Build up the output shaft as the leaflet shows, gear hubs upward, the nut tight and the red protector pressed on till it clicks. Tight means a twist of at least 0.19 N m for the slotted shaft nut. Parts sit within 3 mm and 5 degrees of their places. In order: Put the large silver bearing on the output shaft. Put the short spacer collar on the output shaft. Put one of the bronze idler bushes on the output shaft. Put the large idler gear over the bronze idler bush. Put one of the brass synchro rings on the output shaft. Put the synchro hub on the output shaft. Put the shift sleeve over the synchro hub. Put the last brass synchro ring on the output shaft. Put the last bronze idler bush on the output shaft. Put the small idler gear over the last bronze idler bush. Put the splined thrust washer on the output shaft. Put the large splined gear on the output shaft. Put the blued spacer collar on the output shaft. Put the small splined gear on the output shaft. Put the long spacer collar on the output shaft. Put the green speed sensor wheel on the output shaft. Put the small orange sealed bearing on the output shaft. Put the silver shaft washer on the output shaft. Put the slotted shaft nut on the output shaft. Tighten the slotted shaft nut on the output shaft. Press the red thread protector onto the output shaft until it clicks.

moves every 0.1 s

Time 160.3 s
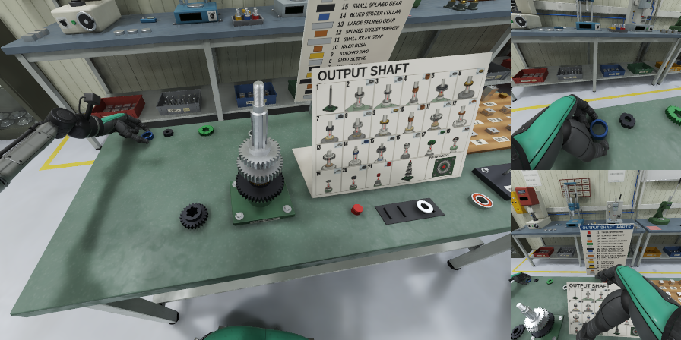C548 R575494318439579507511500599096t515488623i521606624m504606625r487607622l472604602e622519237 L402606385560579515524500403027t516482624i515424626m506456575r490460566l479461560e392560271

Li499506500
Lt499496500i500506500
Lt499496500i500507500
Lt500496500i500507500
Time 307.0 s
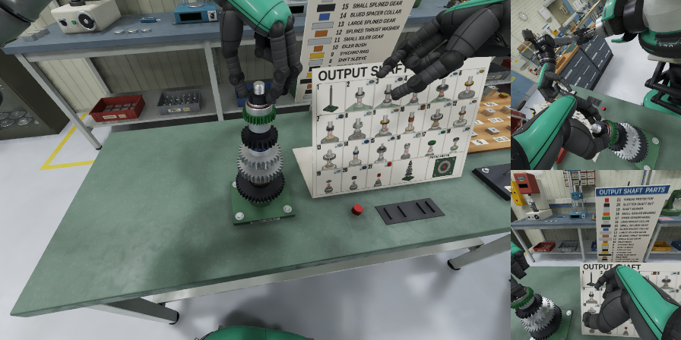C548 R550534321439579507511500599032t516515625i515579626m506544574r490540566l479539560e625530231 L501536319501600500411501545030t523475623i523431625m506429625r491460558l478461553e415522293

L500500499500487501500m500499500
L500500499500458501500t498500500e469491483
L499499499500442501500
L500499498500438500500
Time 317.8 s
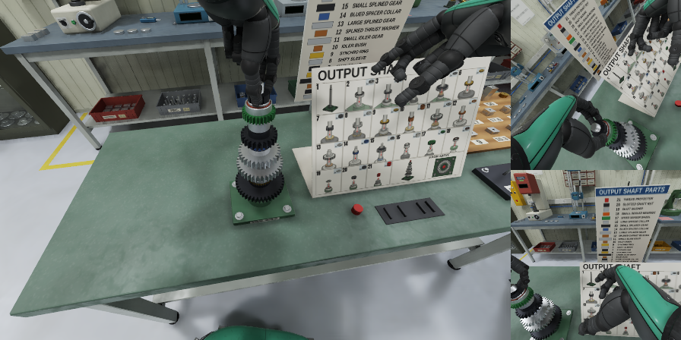C548 R550534321439579507511500599074t515495625i520598626m504570619r490540566l479539560e625530231 L501536319499600500468500405024t518472624i524433625m506433625r490457556l478459551e408503283

Rt500493498m502533505
Rm502516499
hold
Ri500504499
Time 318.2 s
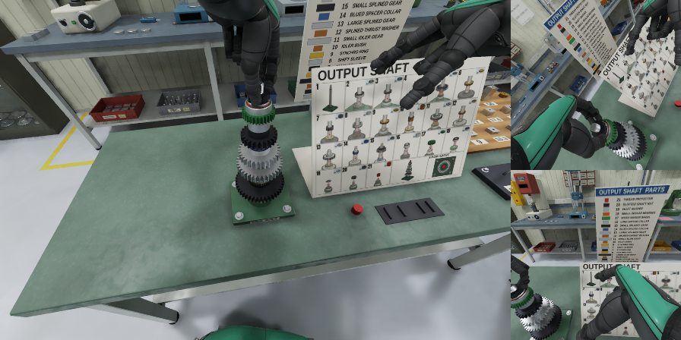C548 R550534321439579507511500599096t515488623i524602626m506606625r490540566l479539560e625530231 L501536319499600500468500405024t517472624i524433625m506432625r490457556l478459551e408503283

Lt489473489i499513496
hold
R500501499t500502501i500499501m500498501 Lt496481494i499509498m500510497
R501507499500498497500 Lt498493498i499503499m500504499
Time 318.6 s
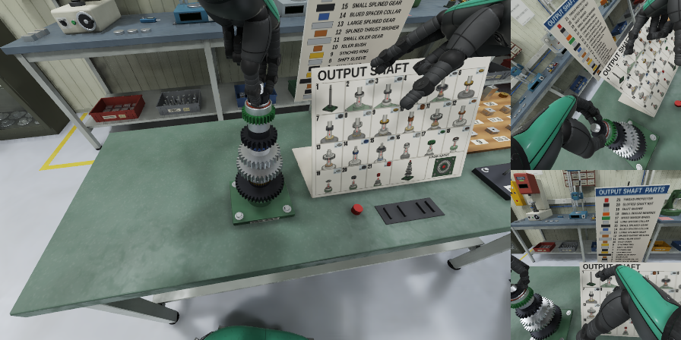C548 R550534321439579507511500599096t515488623i524605625m507606625r490540566l479539560e625530231 L501536319499600500468500405024t516472624i525433625m506432625r490457556l478459551e408503283

R503515497500496494500t500507501m500496500 Lt501500500i499499500m500499500
R505526495499492490500i500495501m500496500 L499498500t500501500i499498500
R508536493499490487500t500508501i500493501m500494500 Lt499502500i499498500m500498500
R509542492500488485500t500509500i500494500m500490500 Lt499502500i500498500m500498500
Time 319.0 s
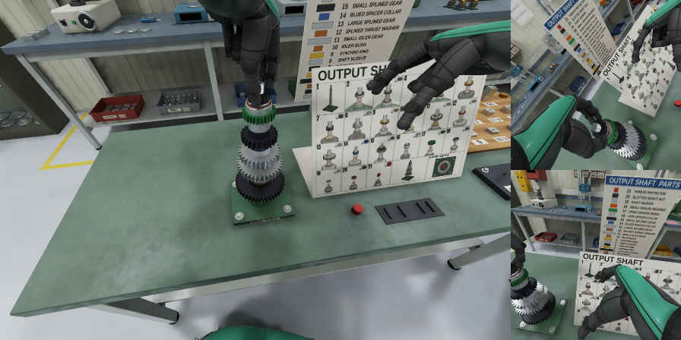C548 R552544319449586501501500600090t515495624i524599626m507601625r490540566l479539560e626531230 L500535319499600500468500405029t518474624i524430625m506430625r490457556l478459551e408503283

R510544492501488485500t500508501i500494500m500493500 L500498500t499507500i500495500m500495500r500501501l500501501
R510544492501487484500t500505499i500491500m500491500 L500492500t498512500i500490500m500490500r500503503l500501504
R510545491502487484500t500505499i500489500m500493500 L498486501t498510500i500492500m500493500r500502506l500501503
R509545491503487484500t500507499i500490500m500489500 L492483503499502496500t499505500r500501504l501501505
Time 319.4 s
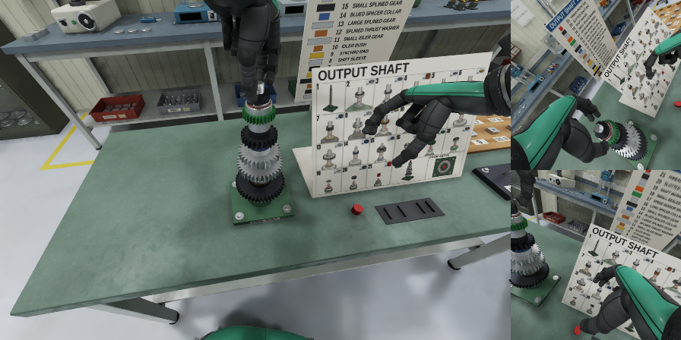C548 R557563316470595495483500599069t515505625i524588626m507589625r490540566l479539560e626534227 L500532319499600500467500405048t516485624i524422625m506421625r490460559l478460554e409502283

R510545490504488484500t500508500i500490500m500488500 L486487504497504492500r500500503l501501504
R509546490504488485500t500509500i500490500m500488500 L478500507496505488500r500500502l501501504
R508547491504489486500t500510500i500494500m500494500 L473515509495507486500r500500502l500500502
R507546492504490488500t500509500i500494500m500495500 L471523511494507485500r500500502
